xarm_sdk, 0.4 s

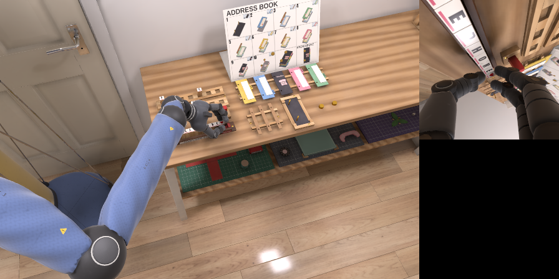R 842 -41 60, 65 12 -75, 27 89 38, 13, tips 0 -19 176, 15 20 178, -15 13 176. Base. Camera 667 -684 1067, 10 50 -86, 98 -22 -2
arm.set_servo_cartesian([842.1, -41.3, 59.6, 153.3, 33.1, 147.8])
arm.set_gripper_position(70)
arm.move_thumb(0.0, -18.5, 176.0)
arm.move_index(15.2, 19.6, 178.2)
arm.move_middle(-15.2, 13.4, 175.6)
base.move(0.0, 0.0, 0.0)

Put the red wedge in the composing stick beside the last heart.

arm.set_servo_cartesian([852.9, -16.6, 93.4, 154.7, 33.7, 148.6])
arm.set_gripper_position(171)
arm.move_thumb(0.0, -27.0, 176.0)
arm.move_index(15.2, 27.2, 178.3)
arm.move_middle(-15.2, 25.4, 177.7)
base.move(0.1, 0.1, 0.1)
